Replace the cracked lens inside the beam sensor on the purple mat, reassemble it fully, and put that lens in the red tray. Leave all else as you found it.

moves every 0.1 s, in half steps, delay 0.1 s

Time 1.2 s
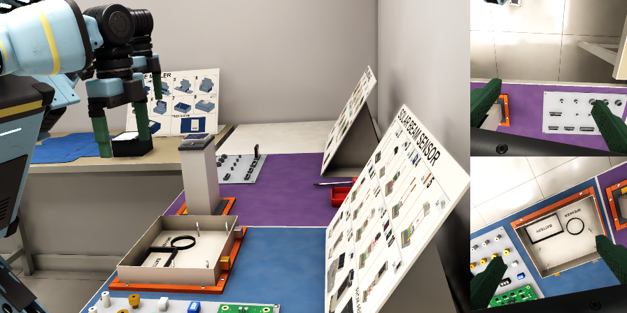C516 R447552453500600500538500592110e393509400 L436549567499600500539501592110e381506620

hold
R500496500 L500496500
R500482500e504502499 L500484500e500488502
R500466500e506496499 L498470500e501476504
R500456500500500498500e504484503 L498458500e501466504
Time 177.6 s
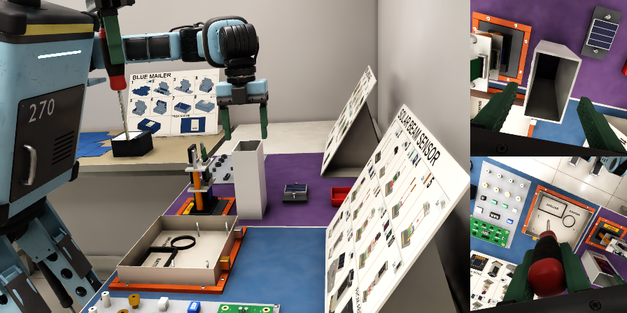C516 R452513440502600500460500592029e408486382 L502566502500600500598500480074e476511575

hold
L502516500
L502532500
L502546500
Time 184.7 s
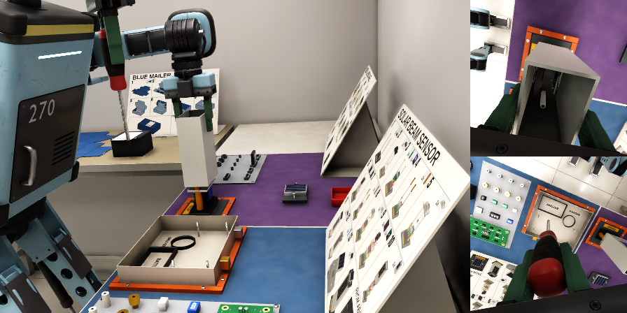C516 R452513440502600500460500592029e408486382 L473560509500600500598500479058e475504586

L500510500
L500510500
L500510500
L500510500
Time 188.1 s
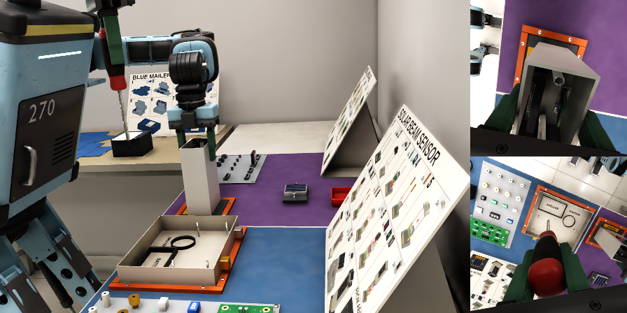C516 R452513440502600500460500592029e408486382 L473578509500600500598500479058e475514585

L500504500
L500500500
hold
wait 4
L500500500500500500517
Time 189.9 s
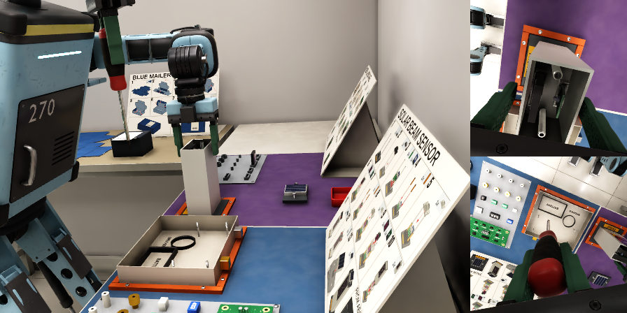C516 R452513440502600500460500592029e408486382 L473574509500600500598500479075e475511586

L498472500
L500486500
hold
hold
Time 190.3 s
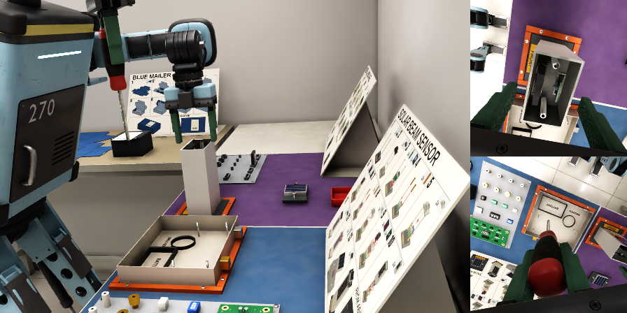C516 R452513440502600500460500592029e408486382 L473566509500600500598500479075e475508586

hold
L506488502
L518478503
L547482510
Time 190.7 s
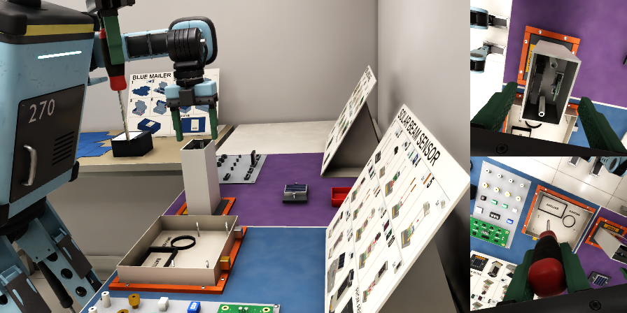C516 R452513440502600500460500592029e408486382 L474564509500600500598500479075e475507586

L571494515
L587506518e498500506
L593516517e500502500
L593522517500498500500
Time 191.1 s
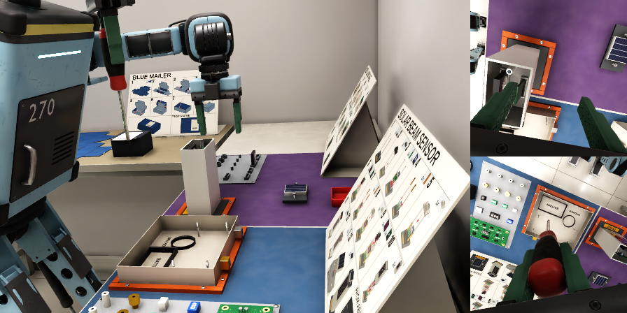C516 R452512440502600500460500592029e408486382 L490563512500600500598500479075e475507588

L589530518
L589536518500500500500
L587544516
L581552514
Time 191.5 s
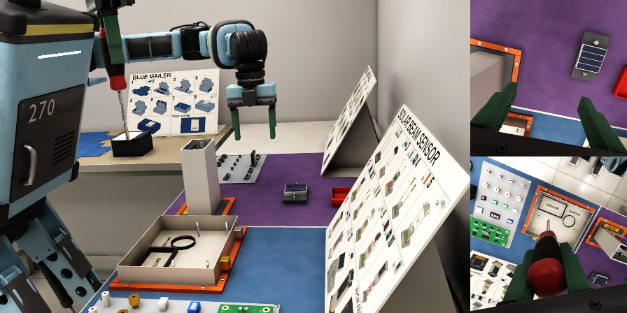C516 R452513440502600500460500592029e408486382 L510571516499600500598501480075e475510585

L575558514
L567570513
L557578509e498534452
L540582506e496536454
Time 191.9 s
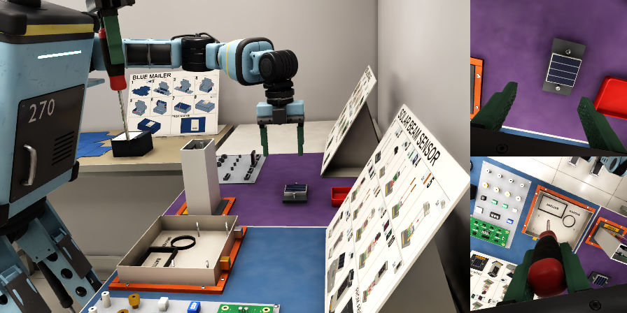C516 R452513440502600500460500592029e408486382 L526584519499600500598501480075e475518577

L526576503e494538460
L512562501e495534472
L504538500e497522486
L500518498e500510496
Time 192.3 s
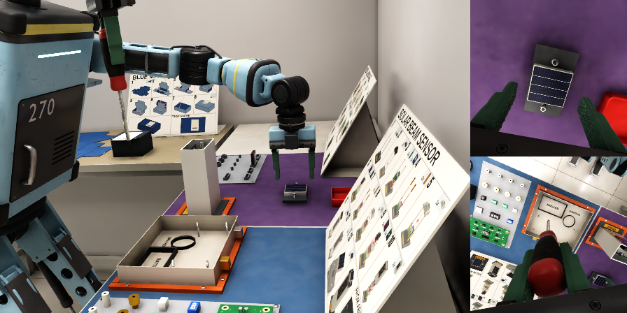C516 R452513440502600500460500592029e408486382 L531599520500600500598500480075e474525568

L500504498500498500500
hold
hold
L500520500
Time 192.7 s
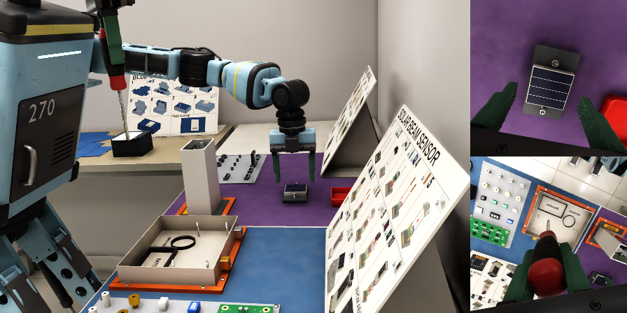C516 R452513440502600500460500592029e408486382 L531600519500600500598500480075e474526567

L500536500
L500540498
L500534500
L500526500
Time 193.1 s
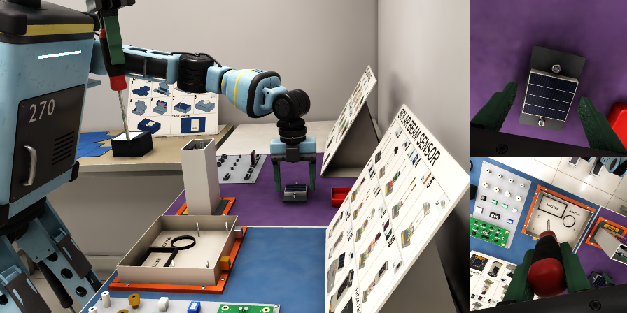C516 R452513440502600500460500592029e408486382 L531607519500600500598500480075e473530565

L500518500
hold
hold
L500500500500500500496
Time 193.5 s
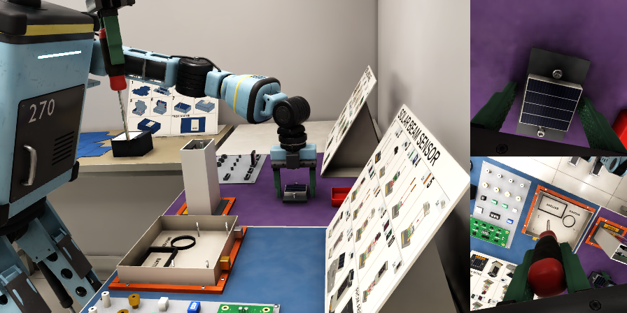C516 R452513440502600500460500592029e408486382 L531610519500600500598500480075e472532563

hold
hold
L500500500500500500496
hold
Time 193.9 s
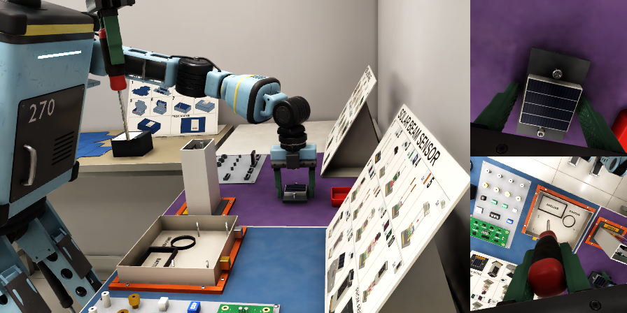C516 R452513440502600500460500592029e408486382 L531610519500600500598500480067e472532563

L500500500500500500496
hold
L500500500500500500496
hold
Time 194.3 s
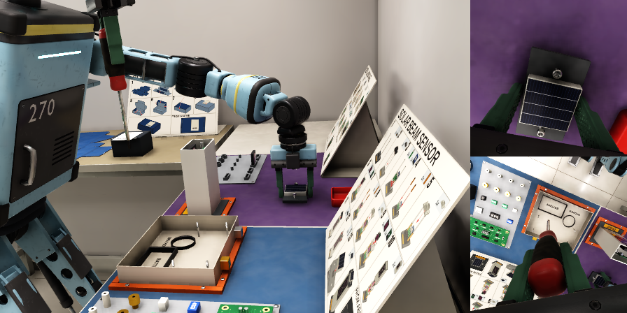C516 R452513440502600500460500592029e408486382 L531610519500600500598500480060e472532563

L500500500500500500496
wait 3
L500500500500500500506
hold
hold
L496496496
L492494492
L490492492
L488490493
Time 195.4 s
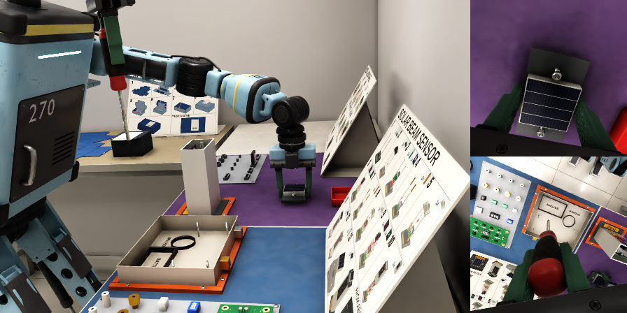C516 R452513440502600500460500592029e408486382 L530610518500600500598500480060e472532564

L486484493
L486480493
L492480496
L498478496
